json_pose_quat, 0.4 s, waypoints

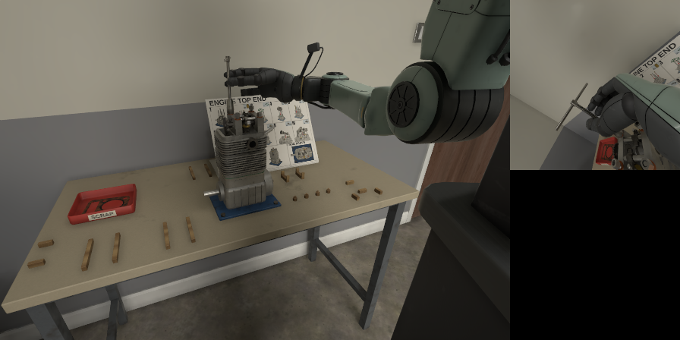R 503 337 1124, -38 93 0, 93 38 0, 16, tips 19 39 149, 31 73 150, 8 73 150, -13 49 76. Base. Camera -214 221 1218, 89 7 -45, 8 -100 -1
{"arm": {"position": [0.503, 0.337, 1.124], "rotation": [0.586, -0.395, -0.587, -0.394], "gripper": 0.016, "thumb": [0.019, 0.039, 0.149], "index": [0.031, 0.073, 0.150], "middle": [0.008, 0.073, 0.150], "ring": [-0.013, 0.049, 0.076]}, "base": [0.000, 0.000, 0.000]}

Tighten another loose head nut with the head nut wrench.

{"arm": {"gripper": 0.011, "thumb": [0.020, 0.043, 0.149], "index": [0.031, 0.071, 0.150], "middle": [0.008, 0.069, 0.150], "ring": [-0.013, 0.048, 0.080]}}
